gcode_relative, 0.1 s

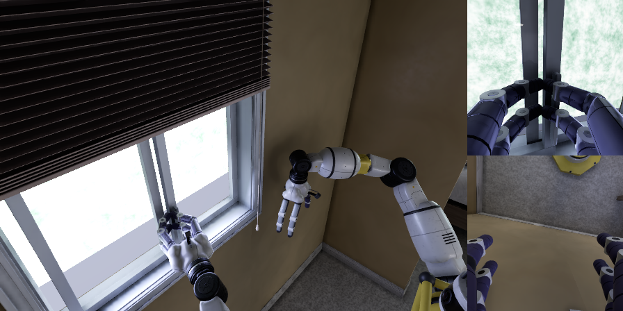R 733 -355 1099, 0 0 -100, 0 100 0, 202, tips 29 -117 235, 29 116 235, -29 116 235, -29 -116 235. L 1039 172 1357, 88 -48 0, -48 -88 0, 0, tips 29 6 233, 29 -14 235, -29 -16 235, -29 3 230. Camera 393 725 2170, 46 -71 -54, -85 -53 -2

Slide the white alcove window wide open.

T1 G91 G1 X-0.3 Y-0.7 Z0.0
T2 G91 G1 X-4.4 Y-23.6 Z0.0 A-0.1 B-0.2 C-1.1 S0.0
T2 M100 (thumb) 0.0 -4.7 -2.9
T2 M100 (index) 0.0 7.5 -4.6
T2 M100 (middle) 0.0 7.1 -4.6
T2 M100 (ring) 0.0 -6.5 -4.4
